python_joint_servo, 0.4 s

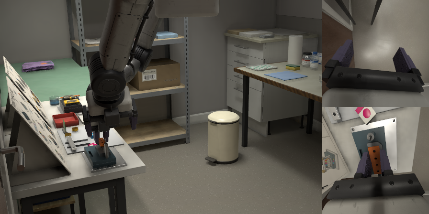R joints 25 10 -81 88 16 -96 -39, 308 -3 82, 12 -25 -96, -90 -43 0, 23. L joints 15 101 -80 128 -63 15 -87, 182 394 274, 12 -54 -83, -96 -29 5, 94. Torso joints 775. Base. Camera -18 1306 601, 8 -95 -30, -100 -7 -4
right.servo_j([0.432, 0.174, -1.416, 1.540, 0.283, -1.671, -0.673])
right.gripper.move(0.023)
left.servo_j([0.270, 1.764, -1.395, 2.234, -1.092, 0.264, -1.519])
left.gripper.move(0.094)
torso.move(0.775)
base.move(0.000, 0.000, 0.000)

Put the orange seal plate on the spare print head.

right.servo_j([0.428, 0.172, -1.419, 1.519, 0.278, -1.651, -0.674])
right.gripper.move(0.000)
